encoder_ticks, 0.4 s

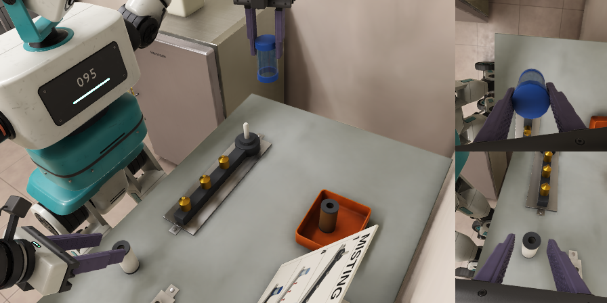R joints 118 85 -116 122 -52 66 -60, 349 -211 106, 1 67 -74, 100 -1 0, 55. L joints -17 124 37 105 126 -95 135, 377 341 234, 0 0 -100, 98 20 0, 51. Torso joints 307. Base. Camera 797 -348 695, -46 54 -70, 82 56 -10
3393,3010,726,3438,1462,2801,1364,55,1855,3464,2470,3246,3480,964,3585,51,307,0,0,2048

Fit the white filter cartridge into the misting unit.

3356,2991,711,3451,1439,2745,1360,55,1855,3464,2470,3246,3480,964,3585,42,307,0,0,2048
